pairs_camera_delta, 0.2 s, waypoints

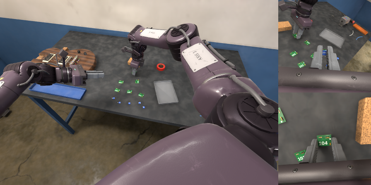R -28 -141 877, -14 53 84, 29 -78 55, 29. L -175 -83 603, 85 -9 52, 48 53 -70, 9. Camera 1490, 0 -61 -79

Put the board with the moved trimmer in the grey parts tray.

R: position x=+9 y=+36 z=-81 rotation rx=-2.2 ry=-21.3 rz=-6.7 grip=-28 | L: position x=+64 y=+15 z=+11 rotation rx=+6.7 ry=-4.0 rz=+3.3 grip=-9
